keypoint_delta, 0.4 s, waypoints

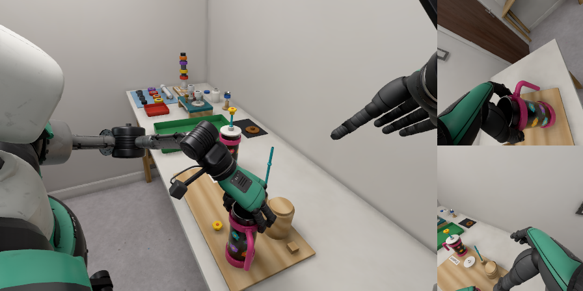R 230 162 339, -33 82 47, 82 0 58, 96, tips 15 -12 123, 21 106 124, 4 106 125, -13 107 122, -28 104 102. L 81 433 385, 15 95 26, -83 -2 55, 73, tips 14 0 125, 24 -88 126, 5 -88 125, -10 -43 56, -22 -41 51. Camera 593, 2 53 85, 100 -4 0

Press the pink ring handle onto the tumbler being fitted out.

R500500500 L500465500490499508510500495t500507499i500491500m500491500r500500501l500500500
